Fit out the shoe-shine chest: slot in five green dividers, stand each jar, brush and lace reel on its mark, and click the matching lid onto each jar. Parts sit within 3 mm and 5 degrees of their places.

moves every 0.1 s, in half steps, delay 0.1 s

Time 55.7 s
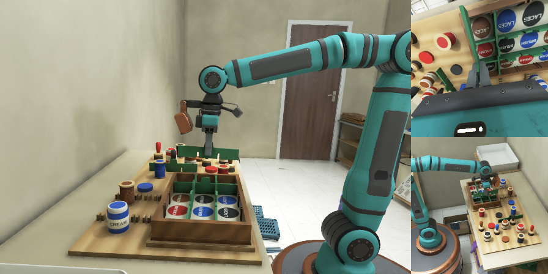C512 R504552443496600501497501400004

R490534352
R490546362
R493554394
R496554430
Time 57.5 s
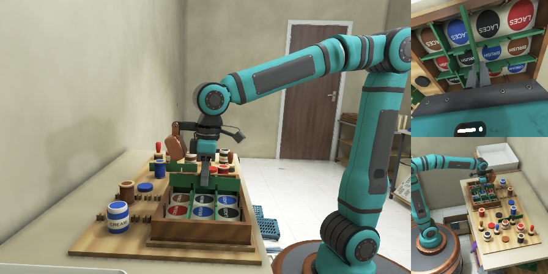C512 R502565413496600500497500400004

R502516500
R502514502
R504510502
R506508502500500498500
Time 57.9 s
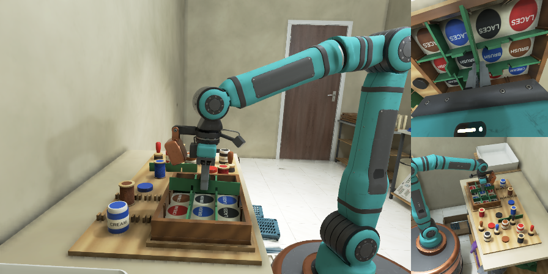C512 R502567413496600500497500400004

R504506502500500496500
R502508500500500494500
R502510500500498494500
R502508500
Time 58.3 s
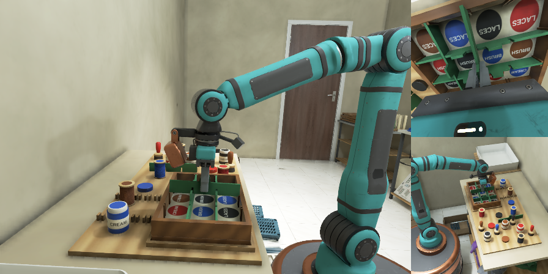C512 R502569413498600500497500400004

hold
R502500502500500500500
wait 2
R502500500
R502506500
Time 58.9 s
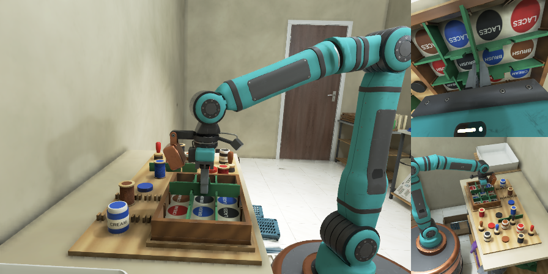C512 R502570414499600500497499400004

R502510500
R502512500
R502512502
R502514502
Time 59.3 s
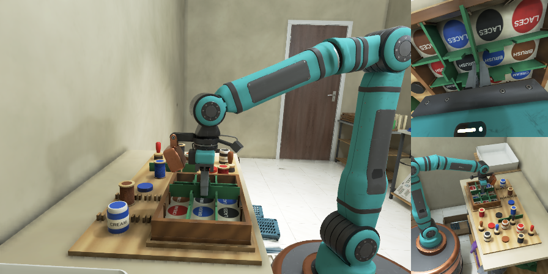C512 R502572413499600500497500400004

R502514502
R502514500
R502514500
R502514500
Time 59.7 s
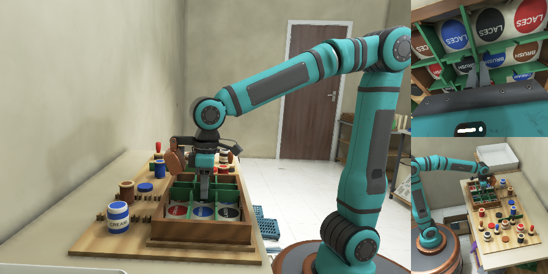C512 R502574413499600500497500400004

R502514502500500498500
R502514502
hold
hold
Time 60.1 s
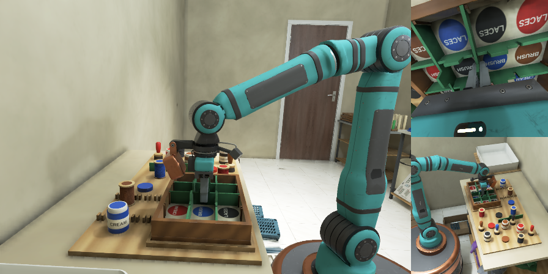C512 R502577413500600500497500400004

hold
R502500500500500500513
hold
hold
